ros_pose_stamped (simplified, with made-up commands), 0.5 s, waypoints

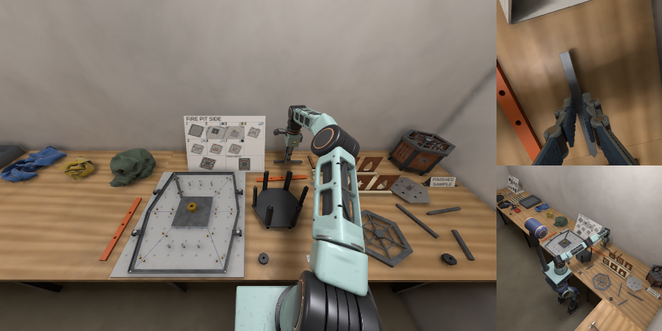R 711 -85 892, 0 0 -100, 100 0 0, 12. Base. Camera 4 135 1512, 73 0 -69, 0 -100 0
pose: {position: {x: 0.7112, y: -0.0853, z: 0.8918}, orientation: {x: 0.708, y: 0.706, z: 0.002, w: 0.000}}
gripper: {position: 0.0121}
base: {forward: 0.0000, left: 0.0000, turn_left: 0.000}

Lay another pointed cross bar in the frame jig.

pose: {position: {x: 0.6790, y: -0.0223, z: 0.9617}, orientation: {x: 0.600, y: 0.800, z: -0.002, w: 0.000}}
gripper: {position: 0.0003}
